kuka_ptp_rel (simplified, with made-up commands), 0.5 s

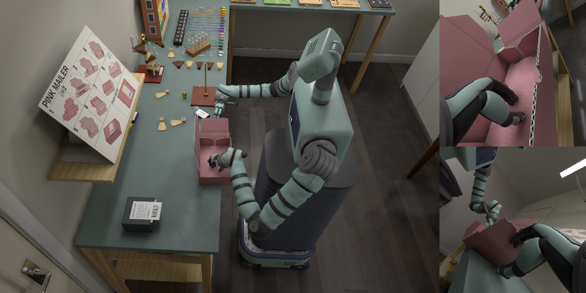R joints 6 36 -3 87 156 -91 -66, 389 -226 910, 16 80 -58, 12 57 82, 48, tips 13 9 105, 18 69 106, 4 69 106. L joints 35 32 -54 118 50 -86 58, 379 22 865, 0 0 -100, -75 66 0, 24, tips 13 -21 105, 18 -58 105, 3 -58 105. Torso joints 294. Base. Camera 367 849 2042, 0 -63 -78, -100 -3 2

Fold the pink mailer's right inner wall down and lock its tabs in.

R: PTP_REL {A1 7.25, A2 2.13, A3 -7.19, A4 12.92, A5 -13.71, A6 6.53, A7 13.69}
R: GRIP(47.8)
L: PTP_REL {A1 0.07, A2 0.03, A3 0.06, A4 0.15, A5 0.13, A6 -0.18, A7 0.10}
L: GRIP(28.2)
L: SET_thumb({thumb_x 0.8, thumb_y 1.3, thumb_z 0.4})
SET_torso({t1 -0.8})
